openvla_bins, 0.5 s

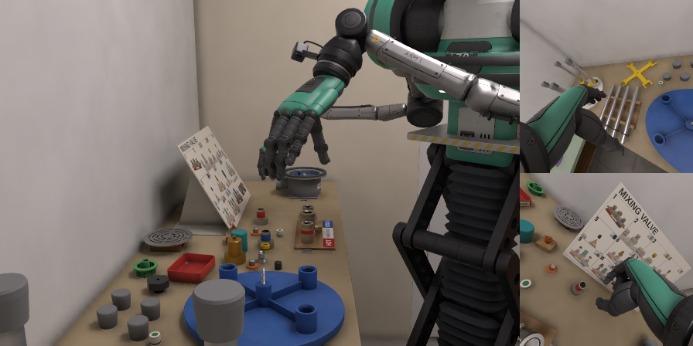R 35 9 1544, -5 96 28, -100 -6 3, 18, tips 15 24 125, 15 70 126, 6 43 74, -10 40 66, -21 39 59. L 59 -16 781, 2 97 23, 77 -16 61, 96, tips 15 12 123, 21 -106 124, 4 -106 125, -13 -107 122, -28 -104 102. Base. Camera 508, -2 -97 -23

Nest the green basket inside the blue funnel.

88 151 49 127 138 127 47 128 128 128 128 128 128 128 128 128 128 128 128 128 128 128 128 128 128 128 128 128 255 128 128 128 128 128 128 128 128 128 128 128 128 128 128 128 128 128 128
